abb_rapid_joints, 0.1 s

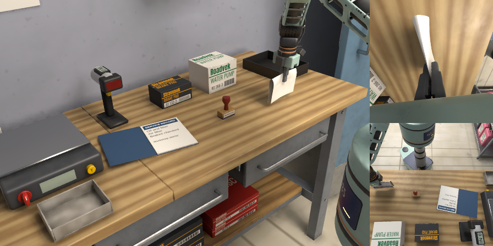R joints 52 60 -29 80 37 47 38, 270 -611 78, 4 -3 -100, -76 65 -5, 2. Torso joints 274. Camera 422 700 668, 16 -85 -51, -99 -15 -6
MoveAbsJ [51.6,60.2,-28.8,80.2,37.0,46.6,37.5], vmax, fine, tool0;
g_MoveTo 1.7;
Set_torso [274.5];

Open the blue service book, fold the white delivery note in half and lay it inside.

MoveAbsJ [52.1,59.3,-27.8,81.9,38.5,44.0,36.1], vmax, fine, tool0;
g_MoveTo 2.7;
